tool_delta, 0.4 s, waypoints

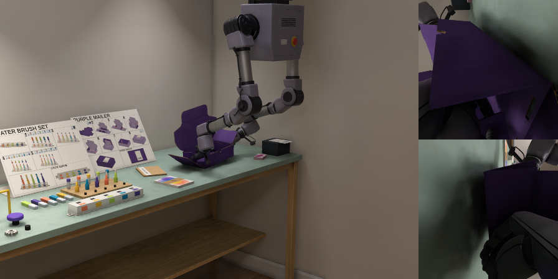R 59 659 3018, -65 65 39, -55 -5 -83, 0, tips 17 49 118, 21 58 124, 5 48 122, -11 55 122, -30 56 110. L -75 661 2833, -66 55 51, -59 4 -81, 4, tips 16 -28 113, 21 -47 110, 5 -45 63, -12 -43 55, -28 -40 51. Base. Camera 693, 0 19 98, 100 0 0

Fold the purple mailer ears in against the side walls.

R502499504503500499500t499494503i500497500m500505502r500498500l501498500 L503494498502500500496t505463475i499521478m500501500r500500500l500500500 B500500500
